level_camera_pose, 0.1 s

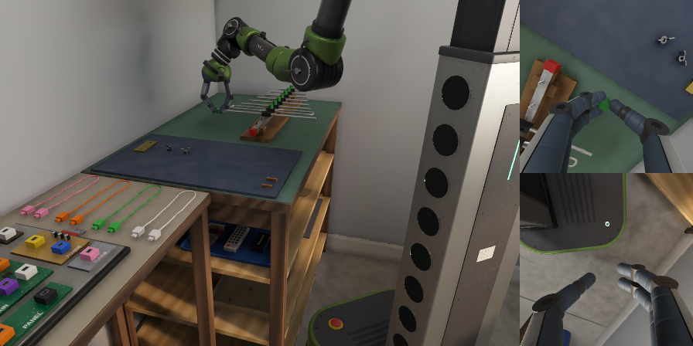R 600 706 1056, -4 99 11, -37 -12 92, 30, tips 0 -24 146, 12 23 147, -12 23 147. L -133 346 1230, -1 100 0, -98 -1 -17, 5, tips 0 12 145, 12 -9 146, -12 -12 147. Base. Camera 1260, 0 42 91, 100 0 0
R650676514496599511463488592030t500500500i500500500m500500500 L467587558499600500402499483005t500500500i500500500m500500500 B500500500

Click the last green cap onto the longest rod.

R650676514495599511463488592030t500500501 L481587570500600500402500483000t500493497i500505498m500507497
